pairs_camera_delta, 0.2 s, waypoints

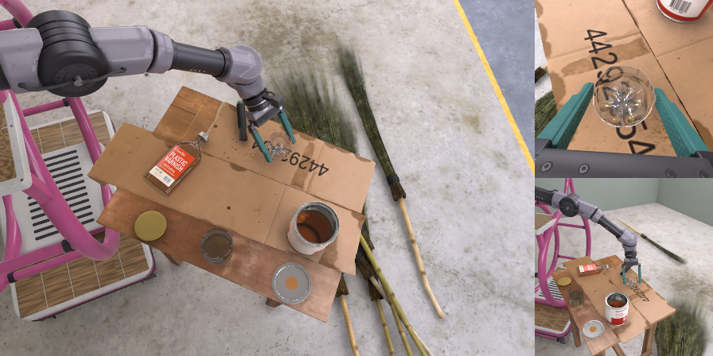R 36 -82 990, 41 77 49, -73 60 -33, 80. Camera 1624, 10 -39 -92

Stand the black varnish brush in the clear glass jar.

position x=+0 y=+0 z=+0 rotation rx=+0.0 ry=-0.1 rz=+0.1
